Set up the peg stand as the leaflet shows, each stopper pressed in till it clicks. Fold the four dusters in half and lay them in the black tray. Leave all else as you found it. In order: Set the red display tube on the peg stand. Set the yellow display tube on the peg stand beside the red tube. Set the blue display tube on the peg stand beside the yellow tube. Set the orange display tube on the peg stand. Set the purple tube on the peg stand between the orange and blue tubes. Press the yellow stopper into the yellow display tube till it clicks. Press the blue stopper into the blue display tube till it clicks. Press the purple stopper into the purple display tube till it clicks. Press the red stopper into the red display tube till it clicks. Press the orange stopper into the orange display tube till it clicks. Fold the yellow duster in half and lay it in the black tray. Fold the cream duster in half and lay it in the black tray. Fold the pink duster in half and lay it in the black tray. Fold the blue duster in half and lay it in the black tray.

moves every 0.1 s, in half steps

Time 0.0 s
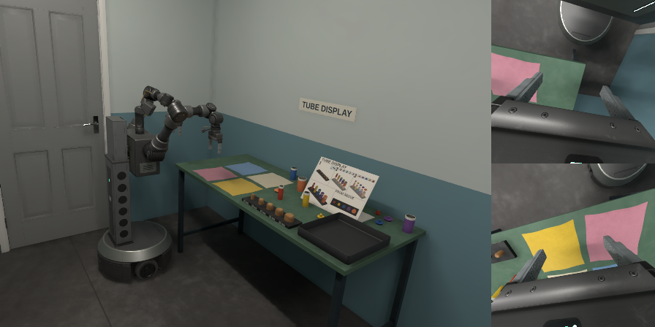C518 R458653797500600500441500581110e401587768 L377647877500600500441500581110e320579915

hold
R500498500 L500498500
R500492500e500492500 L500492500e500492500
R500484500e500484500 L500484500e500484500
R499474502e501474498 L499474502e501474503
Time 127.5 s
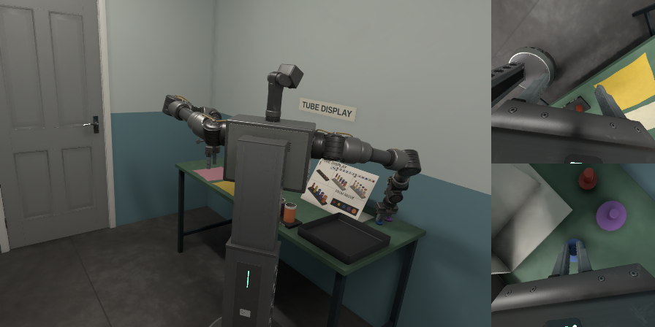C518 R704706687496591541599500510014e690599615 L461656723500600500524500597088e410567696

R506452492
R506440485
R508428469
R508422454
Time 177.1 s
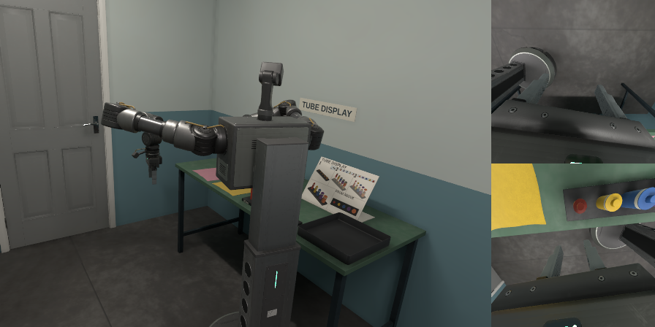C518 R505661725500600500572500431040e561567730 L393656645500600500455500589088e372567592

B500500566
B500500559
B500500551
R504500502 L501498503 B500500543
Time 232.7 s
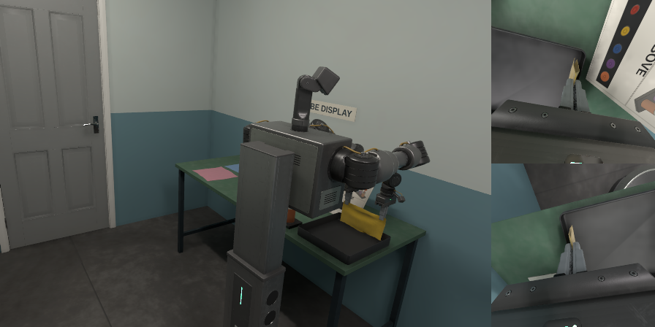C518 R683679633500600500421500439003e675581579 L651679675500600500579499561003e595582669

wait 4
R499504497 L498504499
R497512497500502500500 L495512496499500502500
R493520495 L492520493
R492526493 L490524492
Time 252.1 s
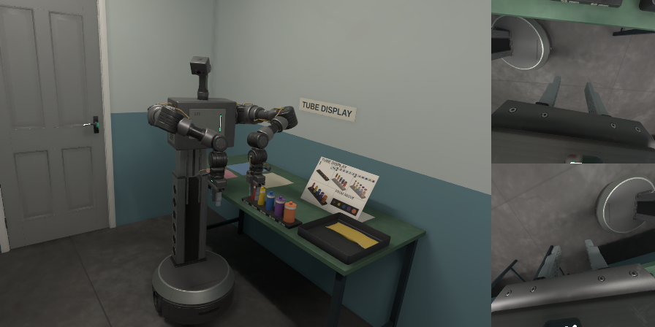C518 R477668621500600500452500587046e424570612 L523668646500600500549500413047e558571688

B500500510
B500500517
B500500524
L503500503 B500500530
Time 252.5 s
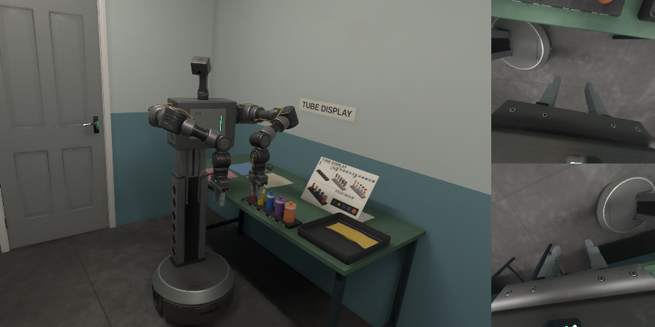C518 R483668622500600500448500585046e429570612 L527668650500600500552500415047e561571693

B500500537
R502500501 B500500543
B500500550
B500500555
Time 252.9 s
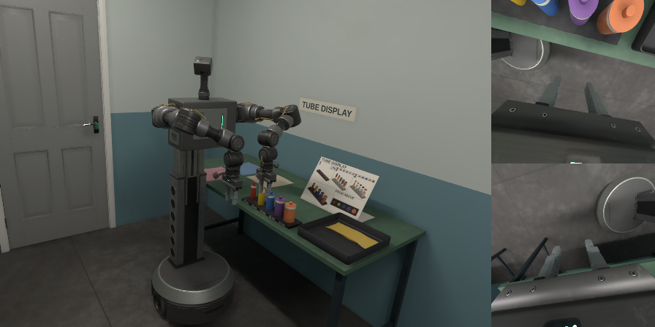C518 R495668627500600500440500580046e446571612 L537668660500600500561500421047e566571708

R501498503 B500500560
R501498503 L501498503 B500500564
B500500570
R501500503 B500500574
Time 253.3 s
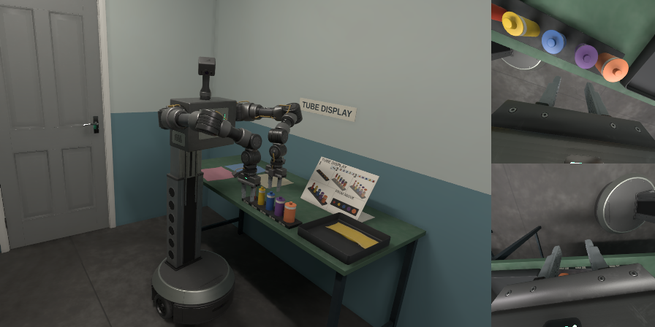C518 R518668642500600500425500566046e470570616 L552668682500600500576500435047e571571733

R501500503 B500500577
B500500580
L499500502 B500500584
B500500585
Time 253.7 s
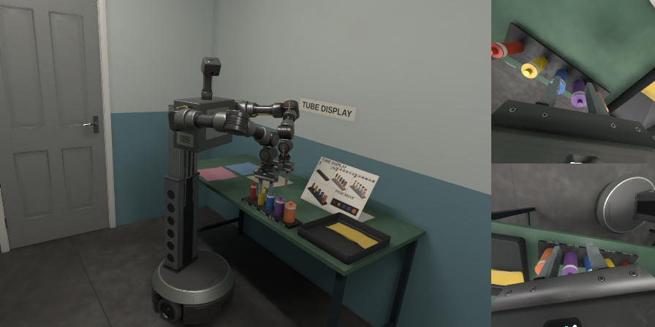C518 R538668660500600500413500549046e500571627 L563668706500600500587500451047e571571764

B500500587
B500500588
B500500590
B500500590
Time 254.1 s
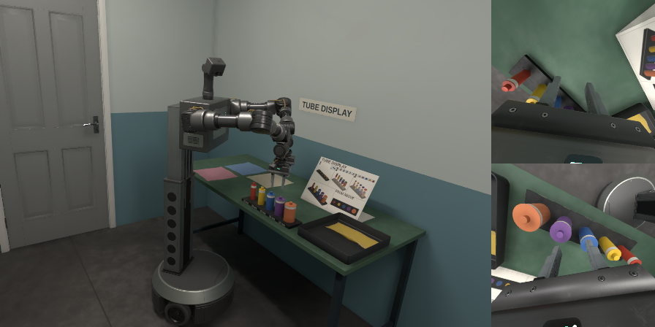C518 R558668692500600500403500523046e527571647 L569668743500600500597500477047e563571797

B500500590
B500500588
B500500586
B500500585
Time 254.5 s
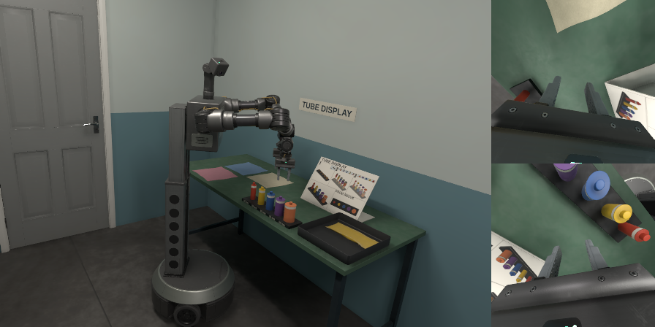C518 R568668724500600500400500498046e550571673 L566668777500600500600500503047e546571827

B500500583
B500500580
B500500576
B500500572
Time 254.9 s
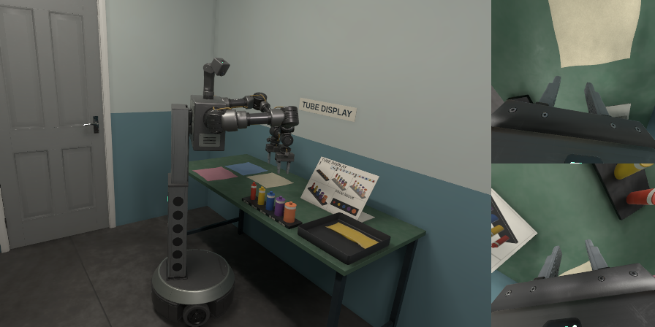C518 R569668755500600500403500475046e564571701 L555668806500600500597500526047e524571850

B500500567
B500500563
B500500559
L501500498 B500500552
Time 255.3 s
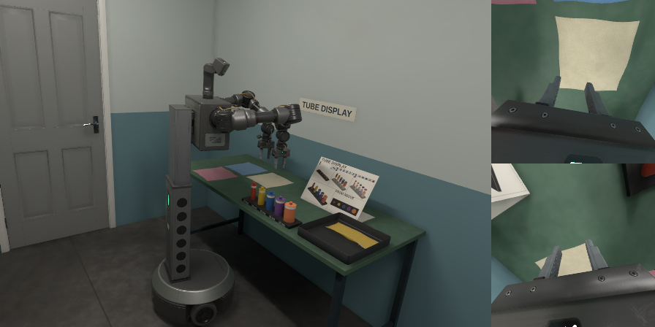C518 R565668779500600500410500457046e570571725 L542668827500600500590500543047e504571865

R501500498 B500500546
B500500541
B500500534
B500500528
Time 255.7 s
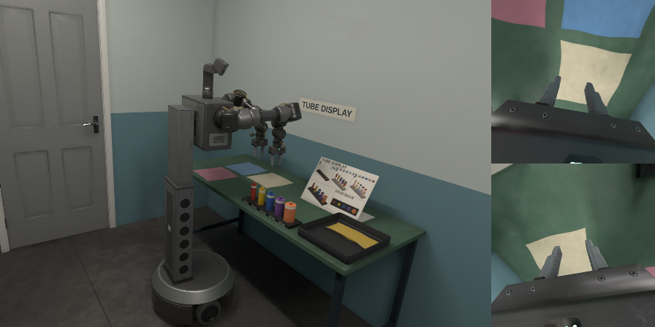C518 R561668793500600500415500448046e572571741 L533668838500600500585500553047e489571872

B500500521
R501500498 L501500498 B500500515
R502500496 L502500496 B500500507
hold
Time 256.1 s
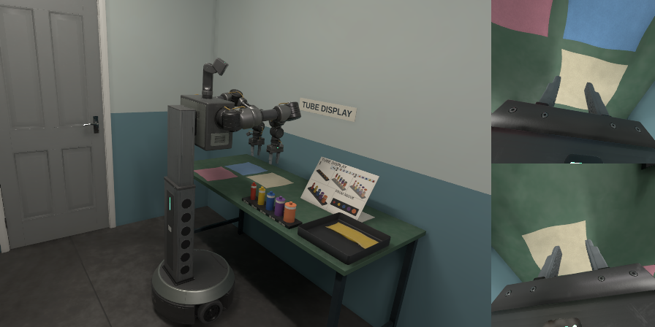C518 R558668800500600500418500443046e572571747 L528668843500600500582500557047e483571874

hold
L500498500
hold
hold
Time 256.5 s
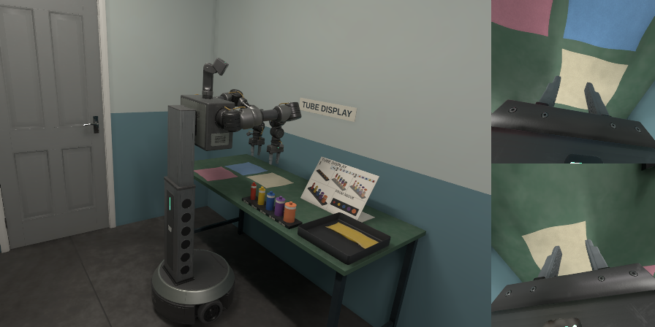C518 R558668800500600500418500443046e572571747 L528668843500600500582500557047e483571874

L500500500
hold
hold
hold
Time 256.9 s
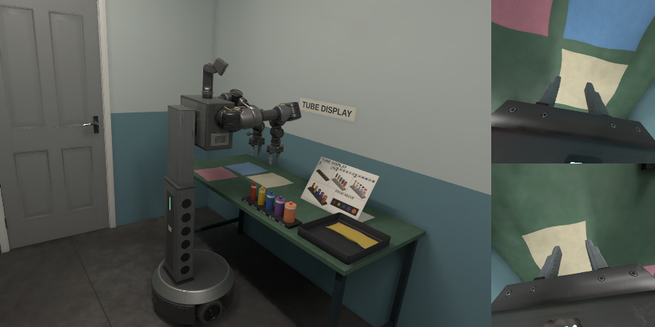C518 R558668800500600500418500443046e572571747 L528668843500600500582500557047e483571874

hold
R504510506 L504510506
R511522511 L511522511
R521536517 L520536519
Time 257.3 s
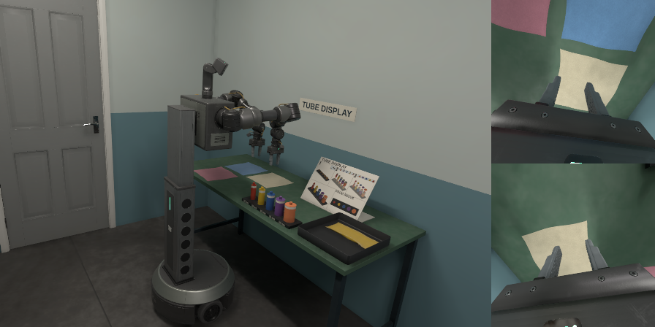C518 R560671801500600500418500443046e572572748 L529671844500600500582500557047e484572873

R527546524 L527546524
R534556529 L532558528
R535562531 L535562531
R536564534 L536564534
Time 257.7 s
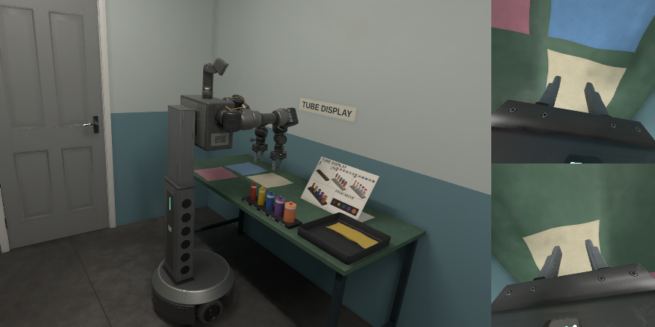C518 R566682807499600500418499443046e569580753 L536682850499600499582501557047e487580871

R536566532501498498500 L536566534
R533566531 L533568531
R528566527 L529568525501498498500
R518564518 L519564517
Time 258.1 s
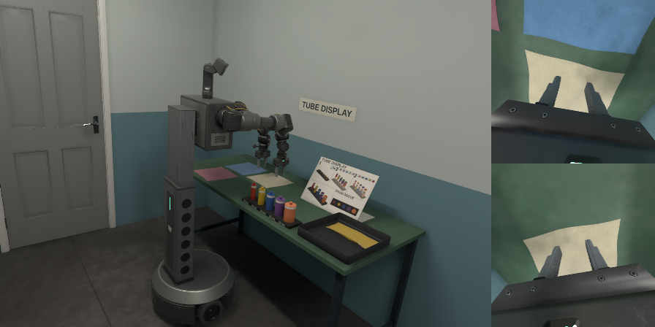C518 R572695813500600500418500442046e564591760 L542695855500600499582501558047e491591865

R510560508 L510558508
R503552503 L503552503
R500544500 L500544500
R500534500 L500534500
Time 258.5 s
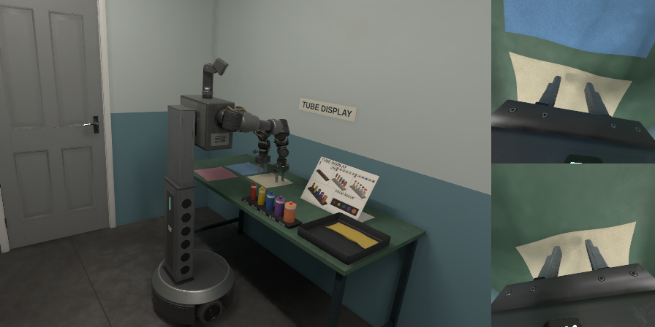C518 R573705813500600500418500442046e560600763 L543705856500600500581501558047e492600861

R500524500 L500524500e505512489
R500512500 L500512500
hold
hold
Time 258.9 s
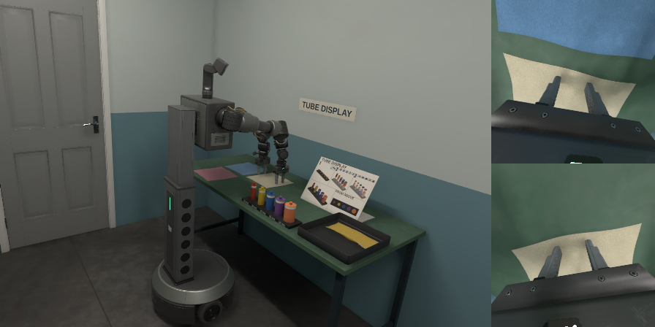C518 R573707813500600500418500442046e559603764 L543707856500600500581500558047e492601860

hold
hold
R500502500 L500504500
R500508500 L500510500
R500514500 L501514498
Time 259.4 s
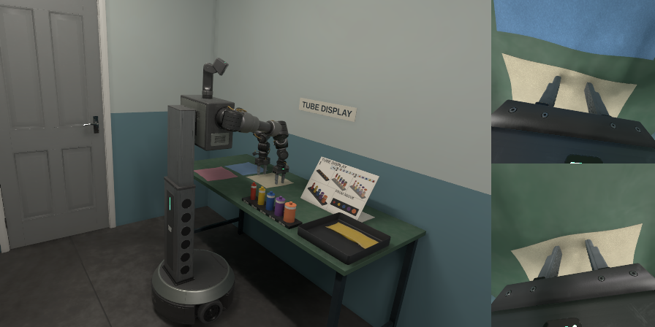C518 R573708813500600500418500442046e559603764 L543708856500600500581500558047e492602860

R500516500 L500516500
R500516500 L500514500
R500514500 L500514500
R500512500 L500512500
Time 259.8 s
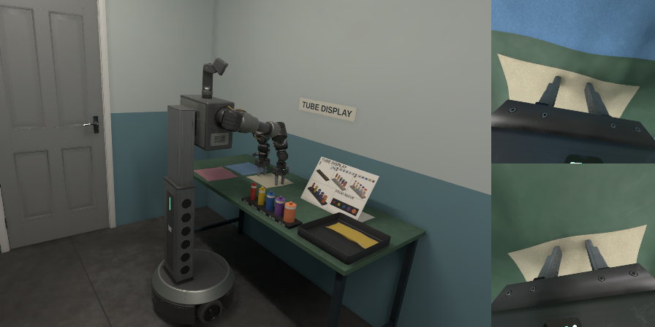C518 R573710813500600500418500442046e557605765 L543710856500600500581500558047e493604858

R500510500
L500510500
R500508500 L500508500
hold
hold
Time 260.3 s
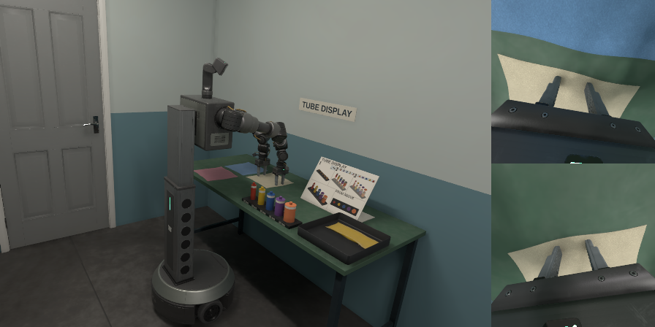C518 R573710813500600500418500442046e557605765 L543710856500600500581500558047e493604858

R500508500500500500490 L500508500500502500490
R500506500499500502490 L500508500500502500490
R500506500499500502490 L500506500500500500490
R502506501500500500490
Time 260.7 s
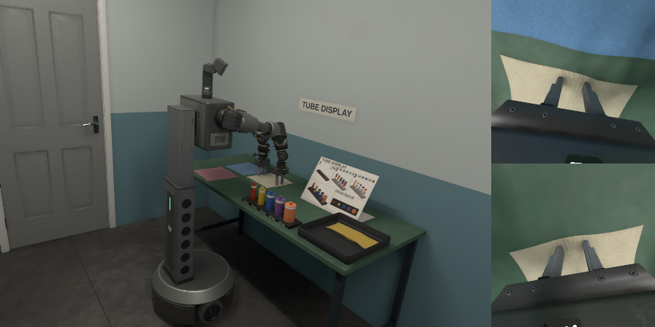C518 R573710813500600500419500442036e557606765 L543710856500600500582500558037e493604858

R500506500500500500490 L500508500500500500490
R500506500500500500490 L500506500500500500490
R502506501500500500490 L500506500500500500490
R502506501500500500490 L502506501500500500490
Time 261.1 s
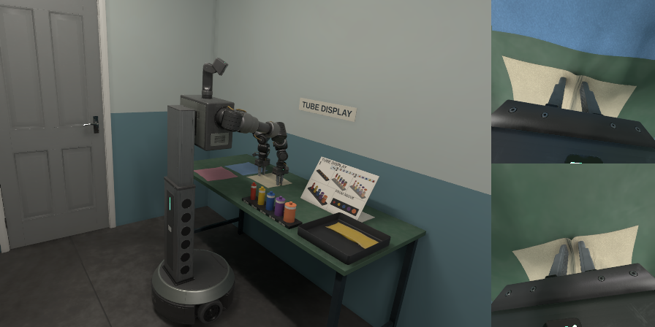C518 R573710813500600500419500442018e557605765 L543710856500600500582500558028e493604858

R502506501500500500490 L502508501500500500490
R500506500500500500491 L500508500500500500490
R501506498500500500494 L500506500500500500490
R502506501500500500495 L500506500500500500491
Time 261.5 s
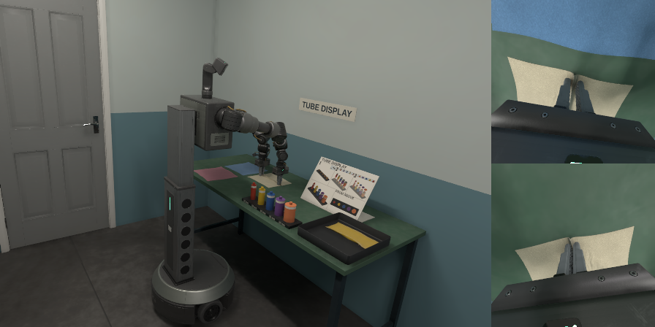C518 R573710813500600500419500442003e557605765 L543710856500600500582500558012e493604858

L501508503500500500494
L501508503500500500495
L500506500
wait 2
L500508500
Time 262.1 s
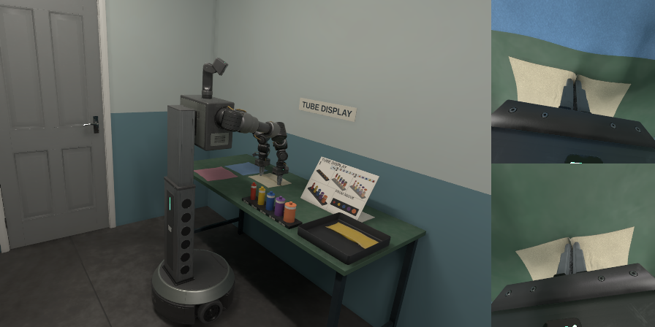C518 R573710813500600500419500442002e557605765 L543710856500600500582500558003e493604858

hold
hold
hold
hold
hold
L500506500
hold
L500508500
hold
hold
hold
hold
hold
L500506500
hold
L500508500
hold
hold
hold
hold
hold
hold
L500506500
hold
L500508500
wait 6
L500506500
hold
L500508500
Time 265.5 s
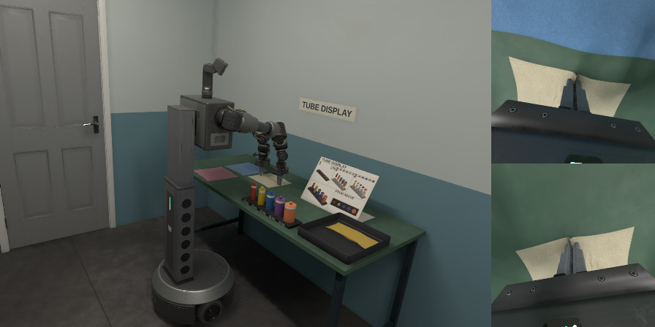C518 R573710813500600500419500442002e557606765 L543710856500600501582500558003e493604858

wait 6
L500506500
hold
L500508500
hold
hold
R503500499 L500502500
R503492499 L500494500
R502482501 L500482500
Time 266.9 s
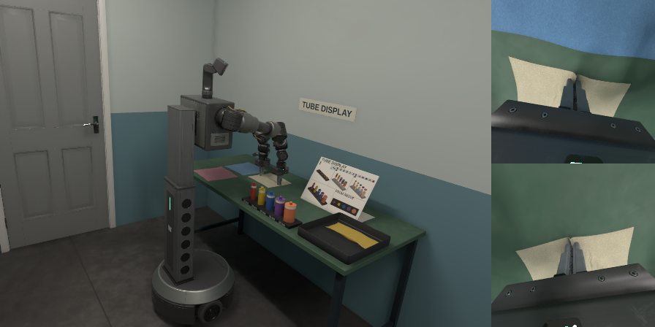C518 R573710813500600500419500442002e558605764 L543710856500600500582500558003e493604859

R500470500 L500470500
R498460499 L498460499
R498452499 L497454501
R500446500 L499446502
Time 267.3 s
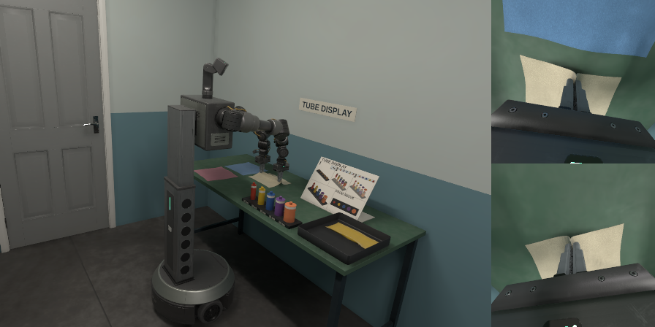C518 R573703813500600500419500442002e560599763 L543703856500600500582500558003e492598862

R501442498 L502440501
R500436500 L500434500
R501434498 L499434497
R500434500 L498434499
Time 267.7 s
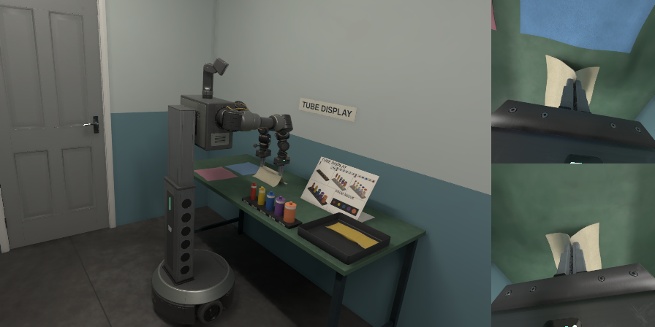C518 R573691813501600500419501442002e564591760 L543691856500600500582500558003e491589865

R498436499499500502500 L498436499
R498436499e508452490 L498436499e496448509
R497438497e508450490 L496438498
R492440493 L493438495
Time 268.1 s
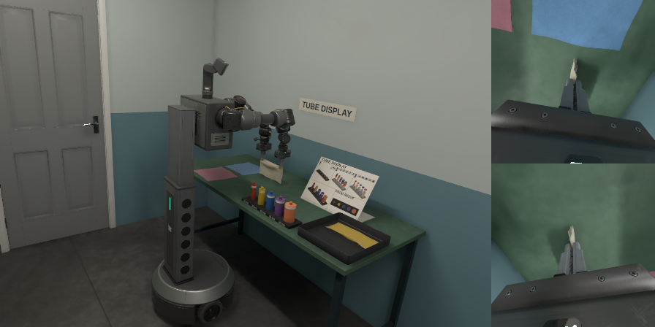C518 R573678813500600500419500442002e566581758 L543678856500600500582500558003e489580868

R487442490 L485442489
R480446485 L478446485
R475448481 L473450482
R468454478 L468452478
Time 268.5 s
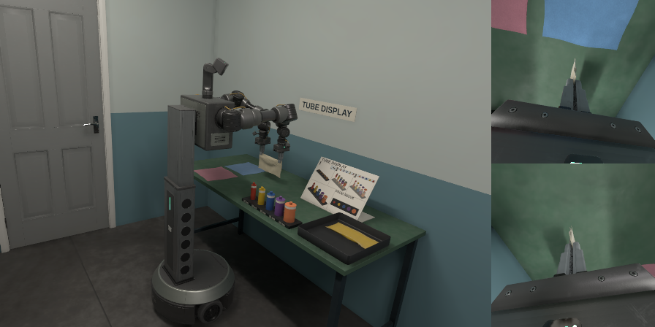C518 R569667811500600500419500442002e568574754 L539667853500600500582499558003e486572871

R463456474 L463454474
R459458473 L461458473
R460458471 L459458473
R460458471e505460476 L459458473
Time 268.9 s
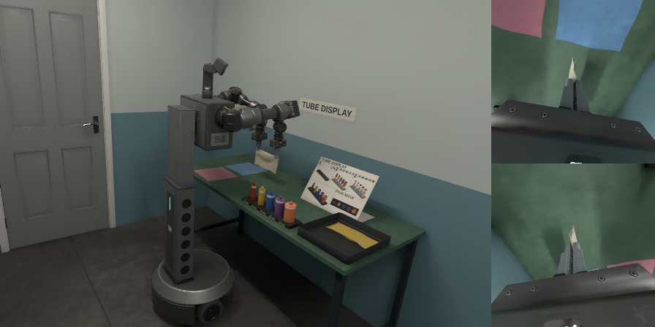C518 R562659805500600500418500442002e570568749 L532659848500600501582499558003e482566874

R460458471e497444481 L459458473e481464509
R460458471e496446483 L460458471e482466506
R459458473e496458483 L460458471e482464506
R463462474e501470483 L463462474e482460501
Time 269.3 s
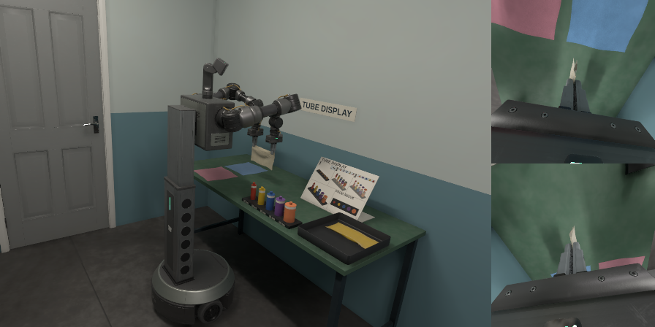C518 R554651800500600500419500442002e570558745 L524651843500600500582499558003e478559876

R469468476 L468466478e484452496
R475472481 L473474482e489464495
R478478485 L476478484e490474498
R483482489 L483484489
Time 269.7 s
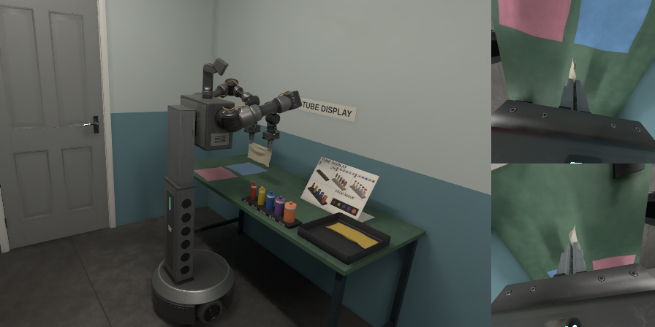C518 R549645796500600500419500442002e570554743 L518645839500600500582499558003e475552876

R488488493 L488488493
R493494495
hold
L500498500
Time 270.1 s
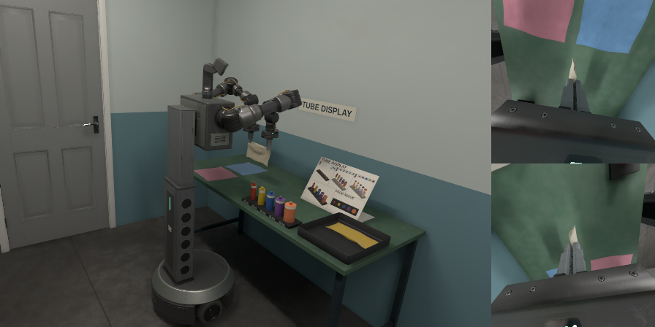C518 R547643795500600500419500442002e570553742 L516643838500600500582500558003e475550876

hold
hold
hold
hold
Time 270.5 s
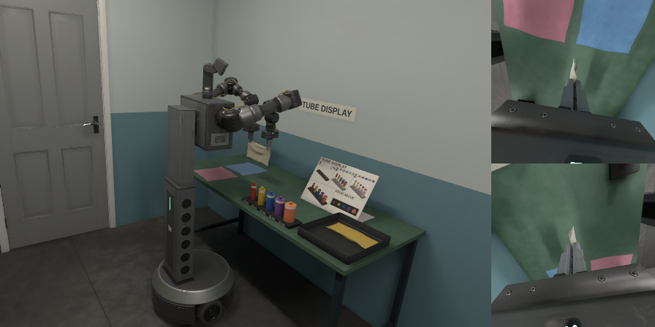C518 R547643795500600500419500442002e570553742 L516643838500600500582500558003e474550876

hold
hold
hold
hold
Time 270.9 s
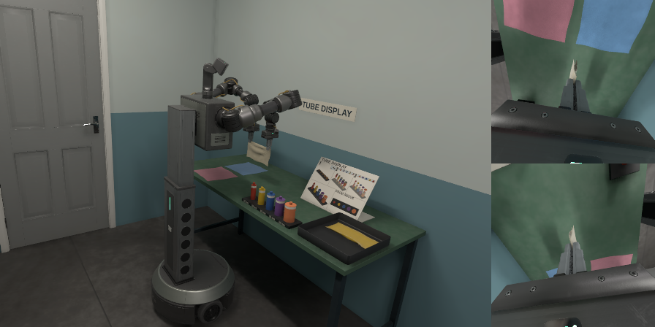C518 R547643795500600500418500442002e570553742 L517643838500600500582500558003e474550876

hold
hold
hold
hold
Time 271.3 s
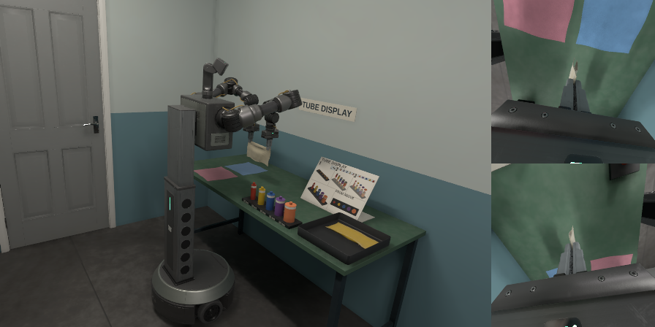C518 R547643795500600500418500442002e570553742 L516643838500600500582500558003e474550876

hold
hold
hold
hold
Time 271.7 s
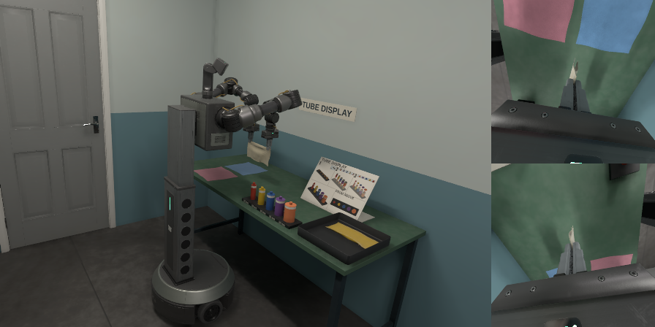C518 R547643795500600500418500442002e570553742 L516643838500600500582500558003e474550876

hold
hold
hold
hold
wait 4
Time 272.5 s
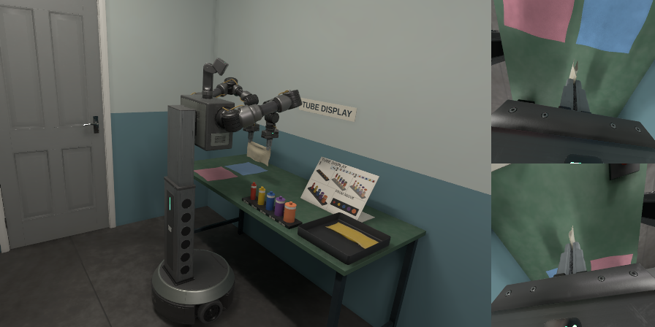C518 R547643795500600500418500442002e570553742 L516643838500600500582500558003e474550876

B500500498
B500500493
B500500486
B500500479
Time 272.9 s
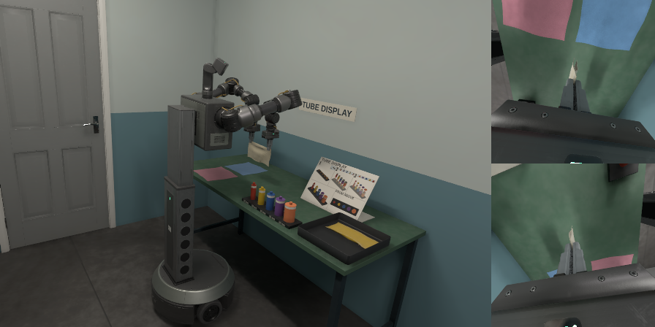C518 R548643792500600500417500444002e570553740 L519643836500600500583500556003e477550875

L502500496 B500500472
R502498496 B500500465
B500500459
B500500454
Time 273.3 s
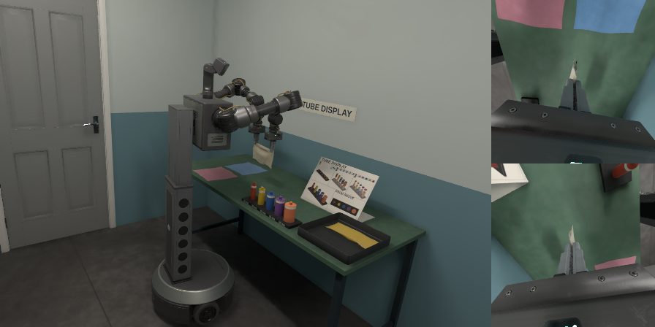C518 R552643780500600500412500453002e568553727 L528643827500600500588500547003e489550871

B500500448
L501500498 B500500443
B500500437
B500500432
